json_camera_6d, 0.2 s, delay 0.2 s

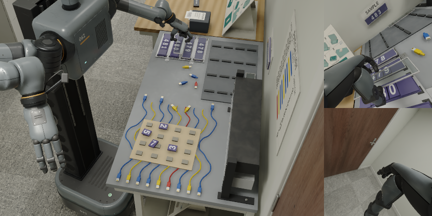R -291 110 1017, 1 68 73, 31 69 -65, 96, tips 17 -13 122, 29 106 123, 6 107 125, -18 107 121. L 104 -364 2042, 1 69 72, -100 -1 2, 25, tips 17 -18 108, 27 -75 109, 6 -45 64, -13 -42 57. Base. Camera 1296, -1 -68 -73
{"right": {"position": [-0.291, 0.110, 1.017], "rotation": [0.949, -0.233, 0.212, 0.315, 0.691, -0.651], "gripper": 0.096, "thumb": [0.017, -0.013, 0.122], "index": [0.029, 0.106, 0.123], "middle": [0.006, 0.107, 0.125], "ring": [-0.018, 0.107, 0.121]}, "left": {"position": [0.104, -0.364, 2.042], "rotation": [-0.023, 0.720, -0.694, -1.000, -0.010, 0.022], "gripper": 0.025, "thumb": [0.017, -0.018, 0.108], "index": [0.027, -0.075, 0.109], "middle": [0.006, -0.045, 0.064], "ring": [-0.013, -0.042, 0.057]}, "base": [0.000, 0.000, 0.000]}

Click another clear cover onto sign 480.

{"right": {"position": [-0.290, 0.110, 1.017], "rotation": [0.949, -0.232, 0.212, 0.315, 0.691, -0.651], "gripper": 0.096, "thumb": [0.017, -0.013, 0.122], "index": [0.029, 0.106, 0.124], "middle": [0.006, 0.107, 0.125], "ring": [-0.018, 0.107, 0.121]}, "left": {"position": [0.085, -0.359, 2.080], "rotation": [-0.022, 0.717, -0.697, -1.000, -0.016, 0.016], "gripper": 0.010, "thumb": [0.018, -0.025, 0.107], "index": [0.027, -0.068, 0.107], "middle": [0.006, -0.045, 0.064], "ring": [-0.013, -0.042, 0.056]}, "base": [0.000, 0.000, 0.000]}
